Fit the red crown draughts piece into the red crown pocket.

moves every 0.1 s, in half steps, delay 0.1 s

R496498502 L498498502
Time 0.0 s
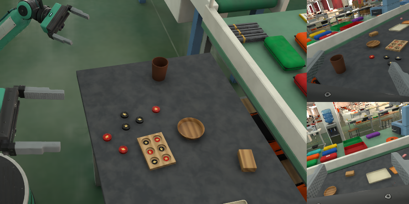C546 R467627356599508511510507401110e375689298 L447687515590507457458539418110e328746543

R500514504504500502500
R505540509507500509497
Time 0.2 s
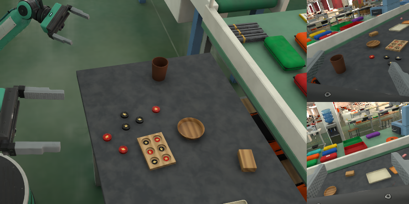C546 R467627356599508511510507401110e375689298 L447687515590507457458539418110e328746543

R511566513510500515500
R516588520514500520489
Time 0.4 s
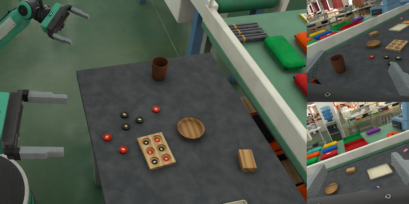C546 R469633357599512511510511401107e374691298 L447687515590507457458539418110e328746543

R518598524514498524500
R517600528511496525492
